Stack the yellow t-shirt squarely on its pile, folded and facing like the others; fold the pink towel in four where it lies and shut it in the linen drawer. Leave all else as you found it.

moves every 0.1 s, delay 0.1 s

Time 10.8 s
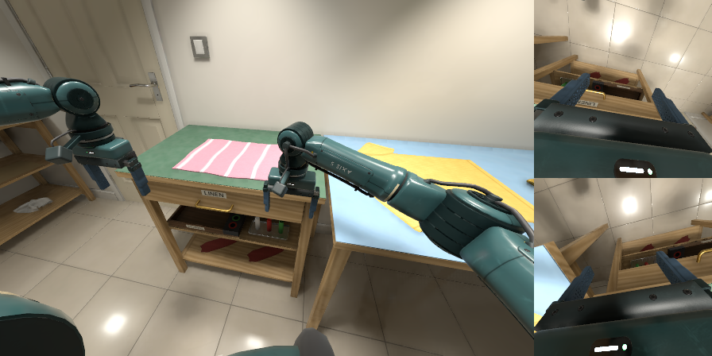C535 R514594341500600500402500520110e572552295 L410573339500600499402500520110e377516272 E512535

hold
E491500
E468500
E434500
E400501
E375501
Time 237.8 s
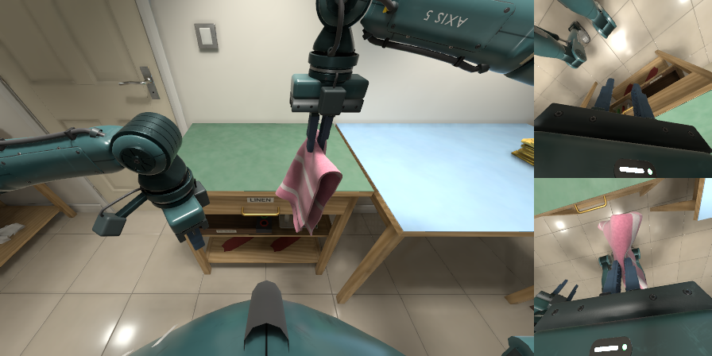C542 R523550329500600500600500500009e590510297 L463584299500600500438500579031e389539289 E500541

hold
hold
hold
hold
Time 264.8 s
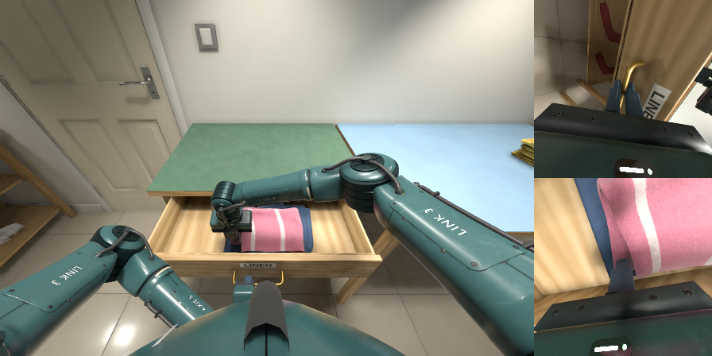C541 R475635330500599510600500502000e543553308 L486644300499563578499422563009e425585292 E500541

R502487499
R502490499498500500500
R506494496
R510498493498500500500
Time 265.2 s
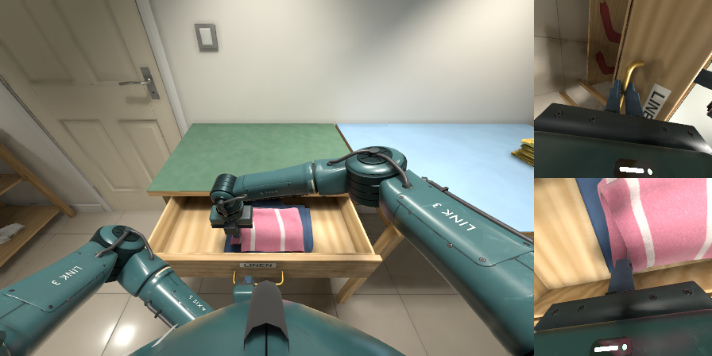C542 R476630329500600508600500501000e546550309 L486644300499563578499422563009e425585292 E500541

R516501489
R519502487498500500500
R518503489498500500500
R513504492
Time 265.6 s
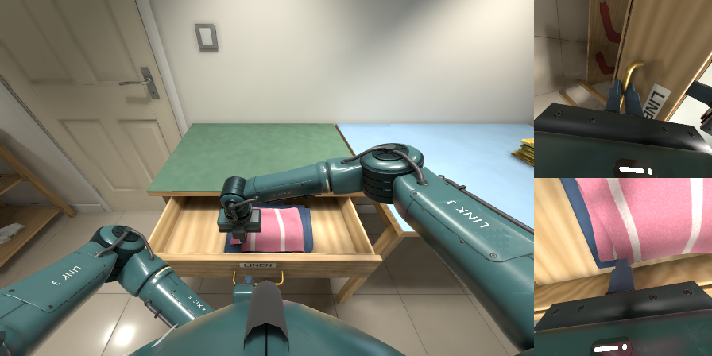C541 R483630324500600506600500501000e553549310 L486644300499563578499422563009e425585292 E500541

R507505495
R502507498
R501510500
R501511500
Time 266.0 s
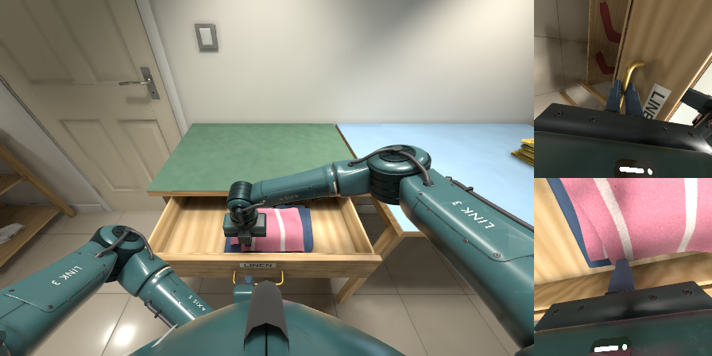C541 R485633323500600505600500501000e555550310 L486644300499563578499422563009e425585292 E500541

R500511499
R500510500
hold
R501502500
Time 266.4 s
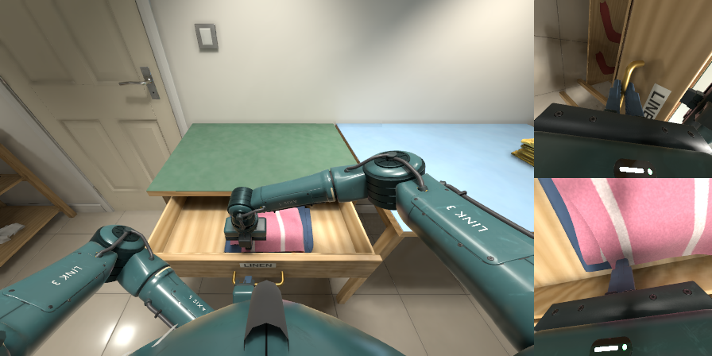C542 R485637323500600505600500501000e554553309 L486644300499563578499422563009e425585292 E500541

hold
hold
R500501500
R500505500
R500509500
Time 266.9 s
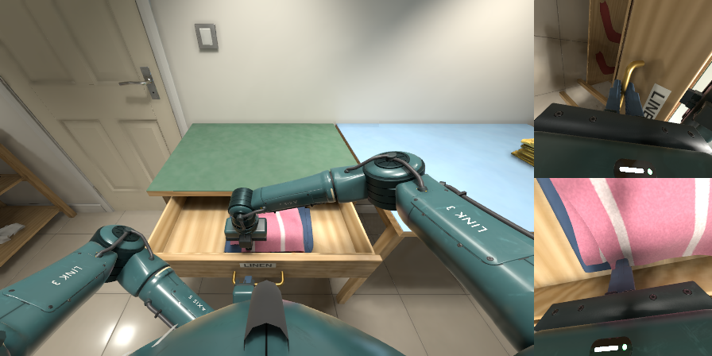C541 R485638323500600505600500501000e554554309 L486644300499563578499422563009e425585292 E500541

R500508500
R500504500499500500500
R500503500
R500502499
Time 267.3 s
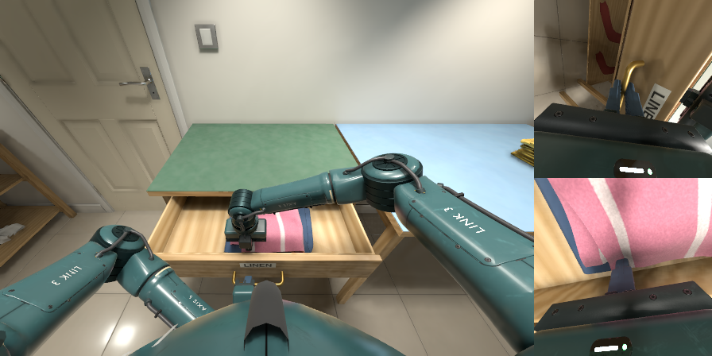C541 R485638323500600505600500501000e554554309 L486644300499563578499422563009e425585293 E500541

hold
R500502500
R498502500
R495501500
R493501500
R493502500
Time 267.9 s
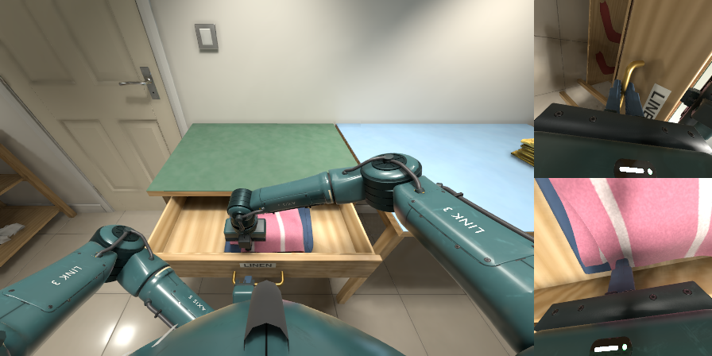C541 R484638323500600505600500501000e552554309 L486644300499563578499422563009e425585293 E500541

R493501501
R492501500
R493501500
R493501501
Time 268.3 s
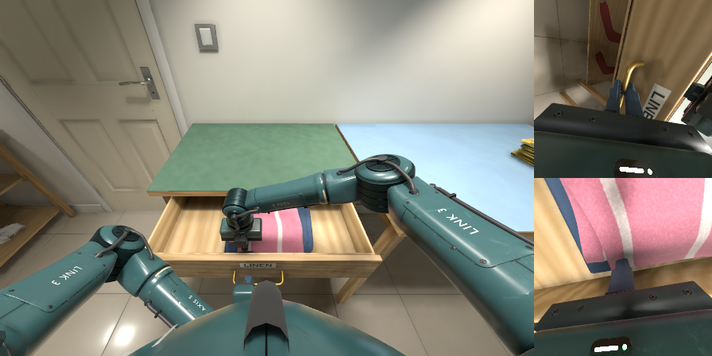C541 R481638323500600505600500501000e550555309 L486644300499563578499422563009e425585292 E500541

R493501501
R493502500
R494501500
R494501501
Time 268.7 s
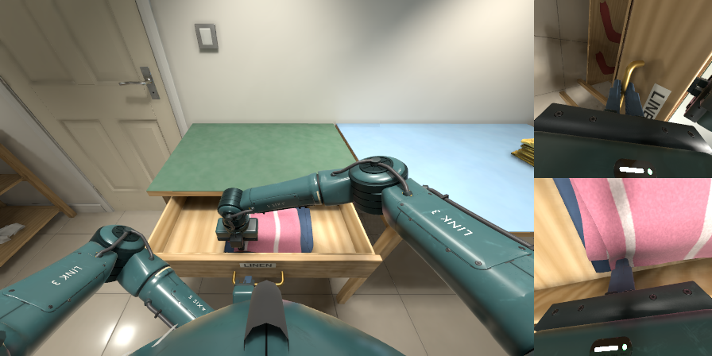C541 R479638323500600505600500501000e548555309 L486644300499563578499422563009e425585292 E500541

R493501501
R493501500
R495501500
hold
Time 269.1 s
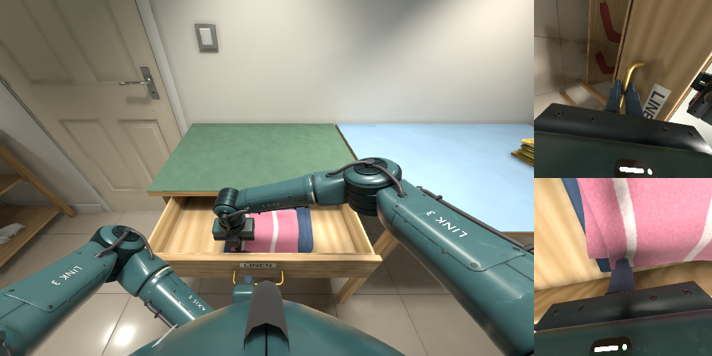C541 R476638324500600505600500501000e545556308 L486644300499563578499422563009e425585292 E500541

hold
hold
R500497500
R500492500
R500487501
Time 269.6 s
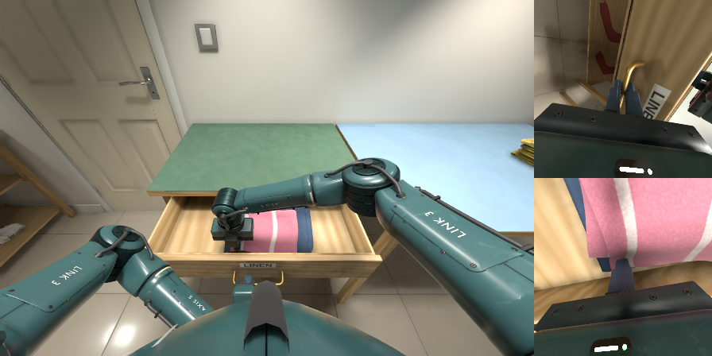C541 R476637323500600505600500501000e545555308 L486644300499563578499422563009e425585292 E500541

R500485501
R500484501
R501483501500500500510
R502481502500500500506
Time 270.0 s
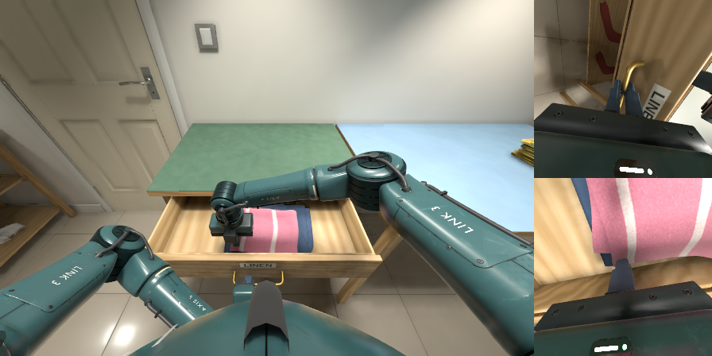C541 R476632324500600505600500501000e546552309 L486644300499563578499422563009e425585292 E500541

R503479502501500500509
R509476504502500500500
R516474506502500500509
R523474508502500500500
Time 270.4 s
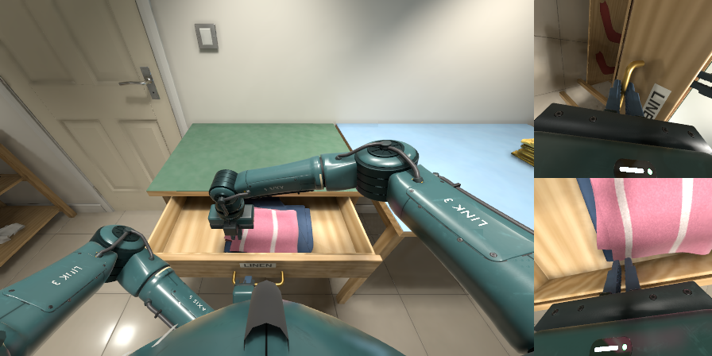C541 R478622325499600507600500501013e552545310 L486644300499563578499422563009e425585292 E500541

R528474508502500500506
R531476507502500500500
R532480506502500500506
R533483504
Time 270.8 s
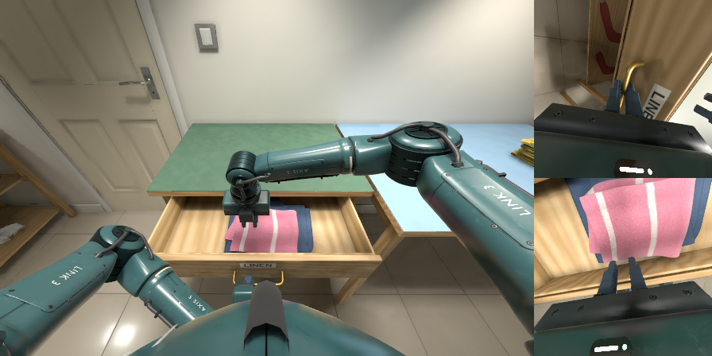C541 R490611328499600510600501501025e564538310 L486644300499563578499422563009e425585292 E500541

R534485503500500499506
R535487502
R536488502500500500505
R538490502
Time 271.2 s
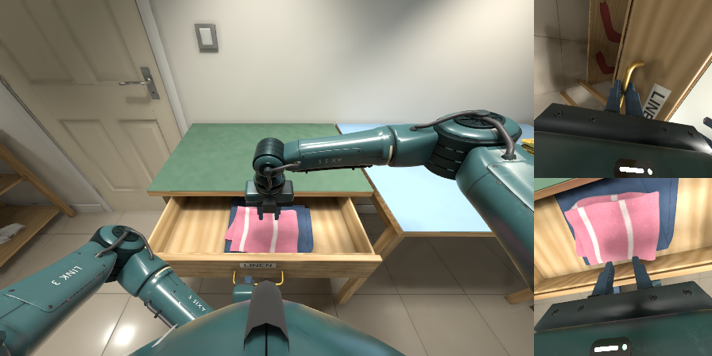C542 R504605329500599511600500501037e578534308 L486644299499563578499422563009e425585292 E500541

R539491501500500500505
R539492501e534492485
R538493500499500499504
R537495500
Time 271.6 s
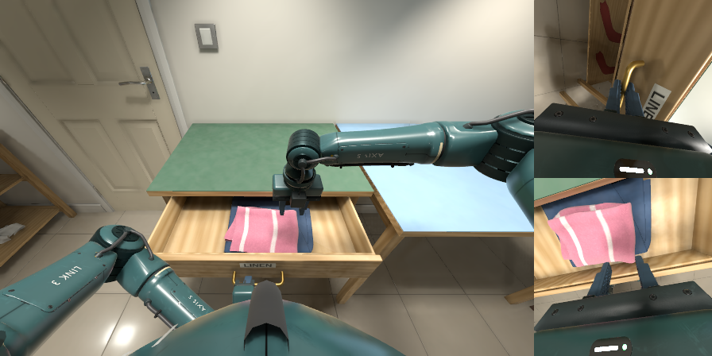C541 R520601330499599511600501501046e593531302 L486644300499563578499422563009e425585292 E500541

R536496500500500500504
R533498499
R530499499
R519500500
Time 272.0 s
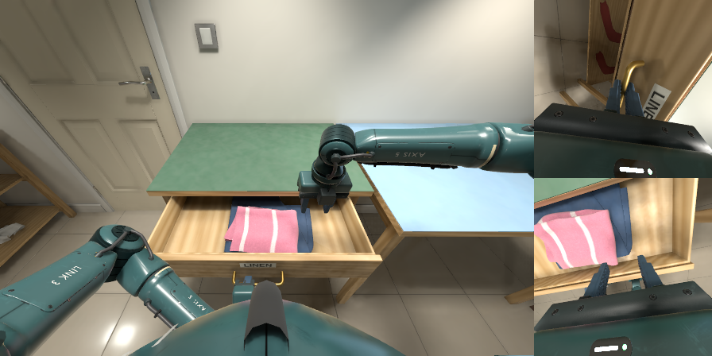C541 R535600330499599511600501501050e604531294 L486644300499563578499422563009e425585292 E500541

R507500500
hold
hold
R484500499
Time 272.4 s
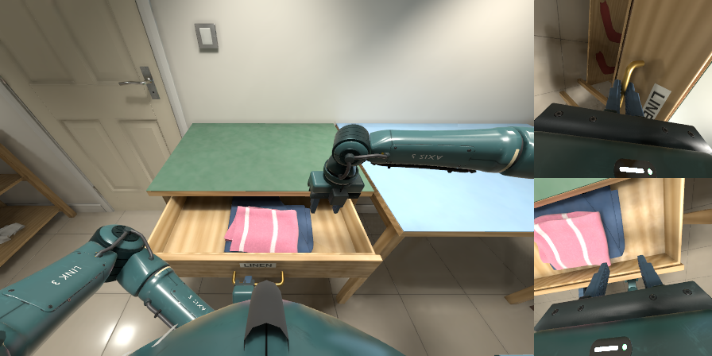C542 R538600330499599510600500501050e606532293 L486644299499563578499422563009e425585292 E500541

R468501498499500500497
R457503497e465496523
R456504497499500500500e463499522
R455505496499500500500e459502521
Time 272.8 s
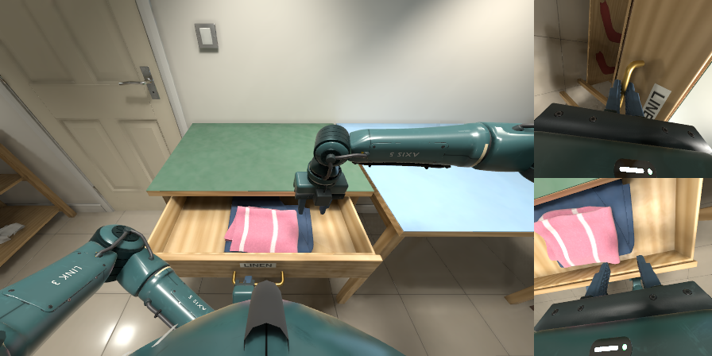C542 R527600329500600509600500501047e597531299 L486644299499563578499422563009e425585292 E500541

R453506496498500500500
R453509496
R455510496499500500497
R458512496499500500500
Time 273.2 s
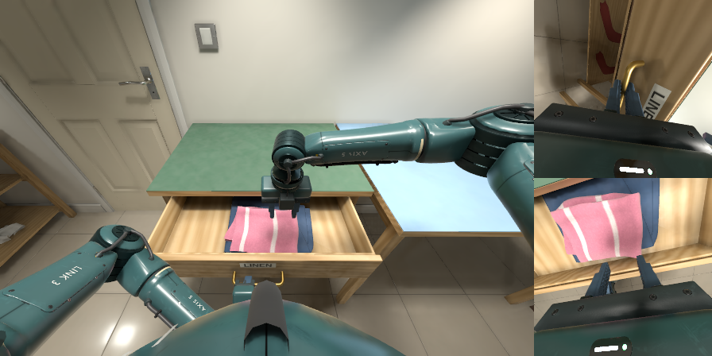C542 R507603327500600507600500501047e579533307 L486644299499563578499422563009e425585292 E500541

R461513496498500501500
R465515496
R469516496499500500500
R475517496499500500500
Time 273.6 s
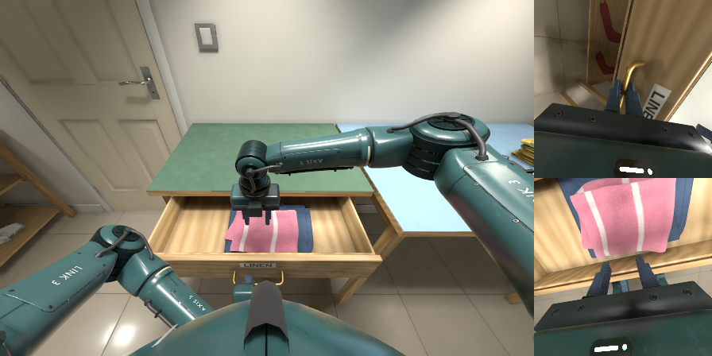C542 R491608325500600505600500501044e563537311 L486644299499563578499422563009e425585292 E500541

R480518497498500500497
R485522497
R488526497
R491529497
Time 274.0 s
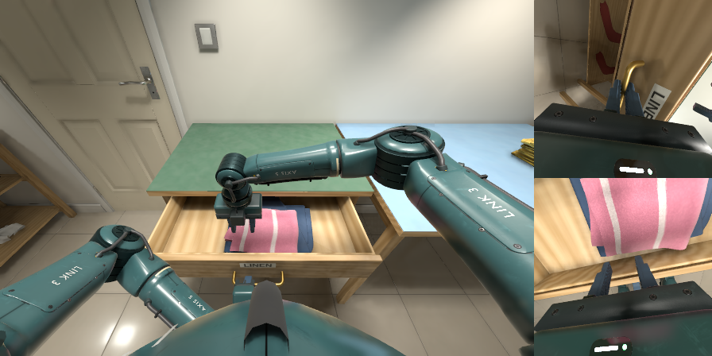C542 R481618324501600503600499501041e552545310 L486644299499563578499422563009e425585292 E500541

R493529498
R495526498
R498520499
R500515500
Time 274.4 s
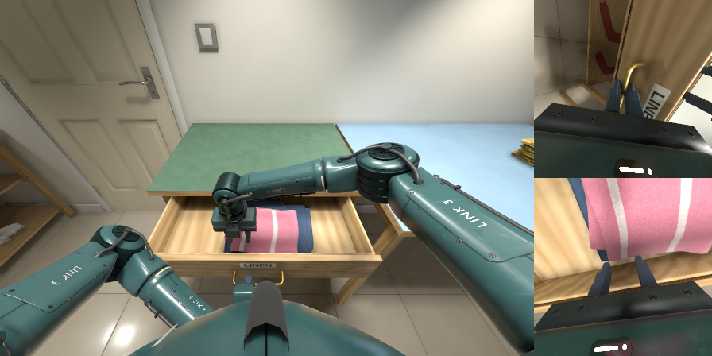C542 R478628323501600503600499501041e549550310 L486644299499563578499422563009e425585292 E500541

R500512501
R500510500
R500508500
R500505500
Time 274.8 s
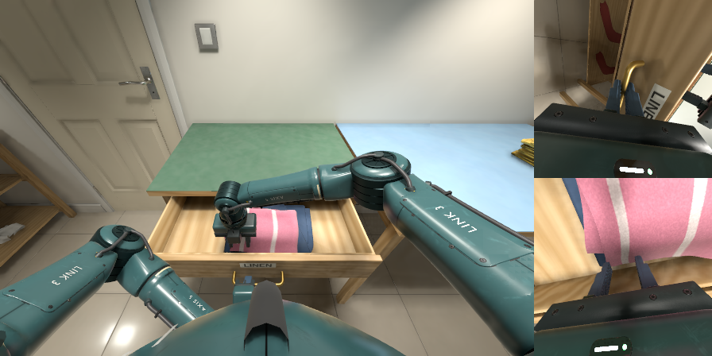C542 R478634323501600503600499501041e548553309 L486644299499563578499422563009e425585292 E500541

R500504500
hold
hold
hold
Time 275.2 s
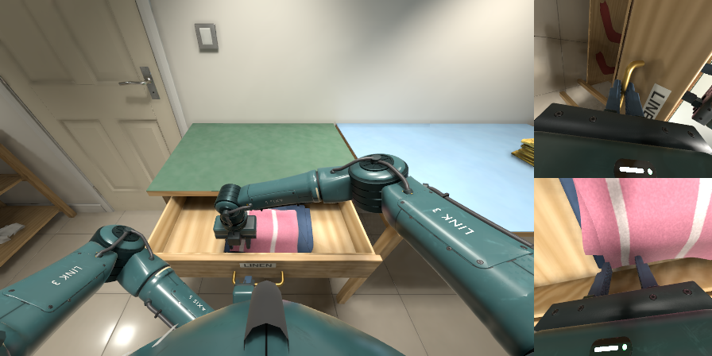C541 R478635323501600503600499501041e547554309 L486644299499563578499422563009e425585292 E500541

R501502502
R502507504
R502510504
R501508502
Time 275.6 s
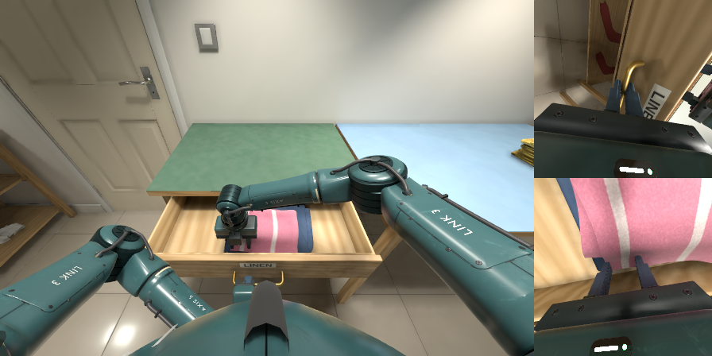C542 R479638324501600503600499501041e547555308 L486644299499563578499422563009e425585292 E500541

R501505501
R501504501
hold
R501504501
R501504501500500500496
R502504501
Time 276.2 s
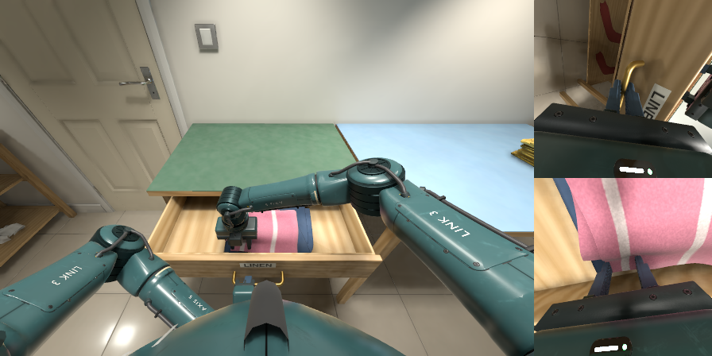C541 R479638324501600503600499501041e547556308 L486644300499563578499422563009e425585293 E500541

R502503501500500501495
R503503501
R503504500500499501495
R503504500
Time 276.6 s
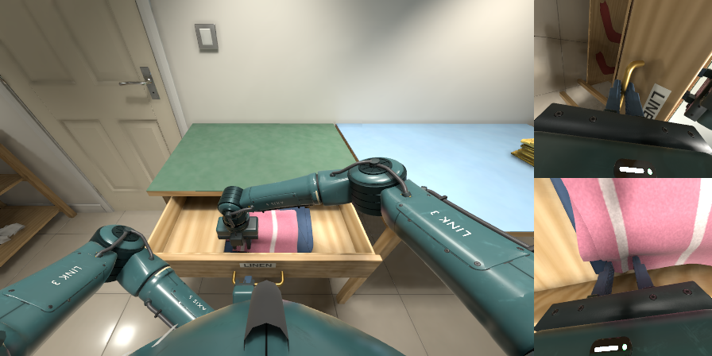C541 R479638324501600503600499501033e548556309 L486644300499563578499422563009e425585293 E500541

R502503500500500501496
R503503500
R503504500500500500495
R503504500
